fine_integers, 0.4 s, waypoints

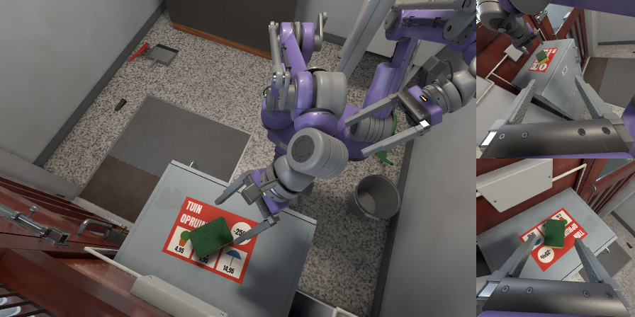R 529 -130 123, 51 -42 -75, -64 -77 0, 80. L 266 54 179, 58 -66 -47, -81 -49 -31, 80. Camera 596 -73 661, -34 -17 -92, -40 91 -2
52871,-12953,12340,25707,-9267,9735,8000,26617,5420,17941,20593,-14275,14530,8000

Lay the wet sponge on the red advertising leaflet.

done
